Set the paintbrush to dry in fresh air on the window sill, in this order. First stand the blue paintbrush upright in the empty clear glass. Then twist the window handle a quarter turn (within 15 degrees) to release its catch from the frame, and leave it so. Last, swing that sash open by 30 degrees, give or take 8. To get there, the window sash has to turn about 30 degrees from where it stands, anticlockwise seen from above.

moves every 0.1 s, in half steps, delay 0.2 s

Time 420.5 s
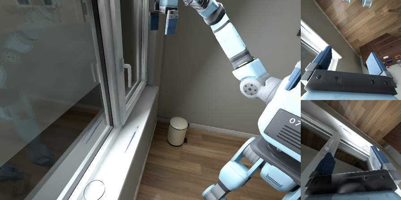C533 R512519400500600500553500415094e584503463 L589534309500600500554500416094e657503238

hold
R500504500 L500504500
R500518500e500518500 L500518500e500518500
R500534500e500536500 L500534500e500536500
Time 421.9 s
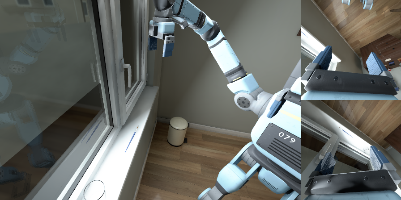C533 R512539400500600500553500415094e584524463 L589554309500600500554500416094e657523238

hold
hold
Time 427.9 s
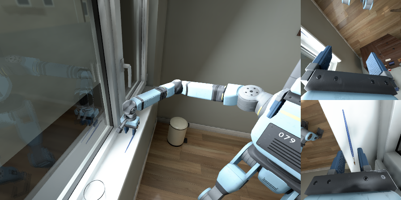C533 R481661403500600500404500528036e554613469 L589554309500600500554500416094e657523238

R510556527
R505546514
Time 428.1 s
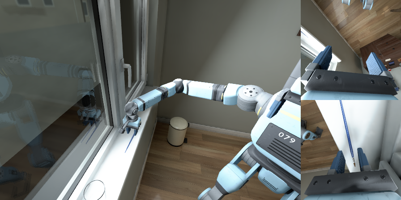C533 R482668407500600500404500528036e557614472 L589554310500600500554500416094e657523238

R503536508
R502526503
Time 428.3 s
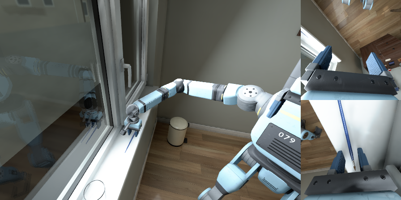C533 R482672408500600500404500528036e558615473 L589554310500600500554500416094e657523238

R501514502
R500510500500500500464
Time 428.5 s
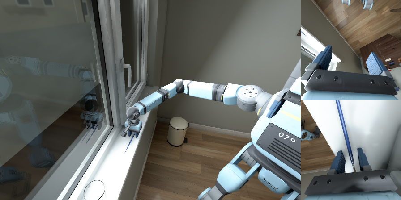C533 R483674409500600500404500528035e558615473 L589554309500600500554500416094e657523238

hold
hold
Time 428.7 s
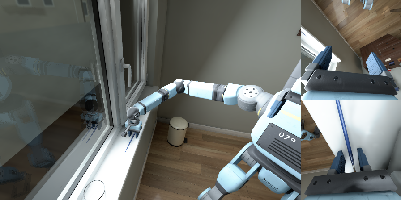C533 R483674409500600500404500528035e558616473 L589554309500600500554500416094e657523238

hold
hold
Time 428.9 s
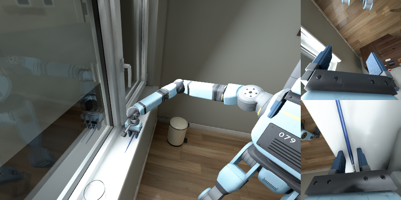C533 R483674409500600500404500528011e558616473 L589554309500600500554500416094e657523238

hold
hold
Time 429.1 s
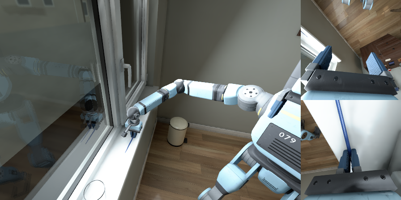C533 R483674409500600500404500528008e558616473 L589554309500600500554500416094e657523238

hold
R502496499504496502500
R505478494508494507500
R508450484515492514500
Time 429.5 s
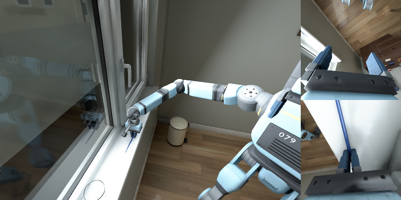C533 R483674409500600500404500527008e558615474 L589554309500600500554500416094e657523238

R510432476523488518500
R508432470526486518500
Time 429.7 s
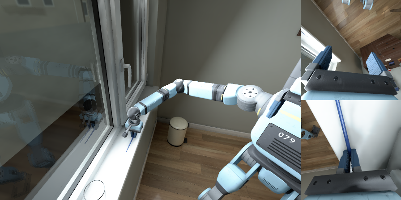C533 R484671408496600504403495524008e558614474 L588554310500600500554500416094e657523238

R502438466524486520500e480486480
R498444467524486520500
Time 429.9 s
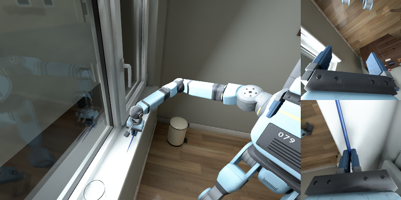C533 R485663405488598513403486518008e557613472 L589554310500600500554500416094e657523238

R497446465526484518500
R496448461526484518500
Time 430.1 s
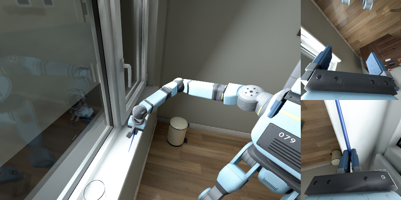C533 R485656401479596521403477511008e555611470 L589554309500600500554500416094e657523238

R491448457524486520500
R486452453524486520500
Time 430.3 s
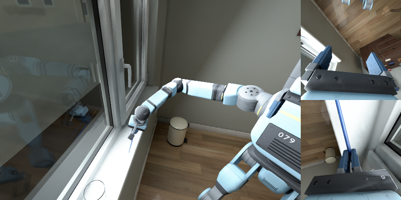C533 R485650397471591529405469503008e552611466 L589554310500600500554500416094e657523238

R483456450525486521500
R480458448525486521500
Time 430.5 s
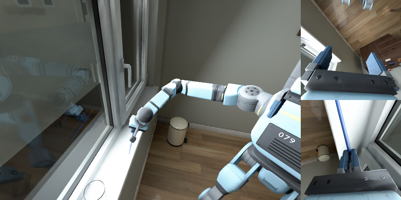C533 R484644392462586535408462494008e549611462 L589554309500600500554500416094e657523238

R476458443524486520500
R472460438524484520500e469488441
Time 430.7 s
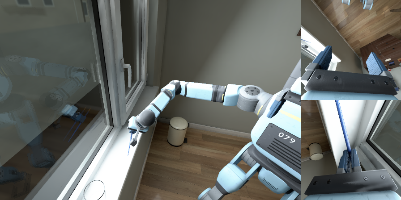C533 R481638385451577542413454483008e546611456 L589554310500600500554500416094e657523238

R470462435525484521500e471484440
R466466433525486521500e473488436
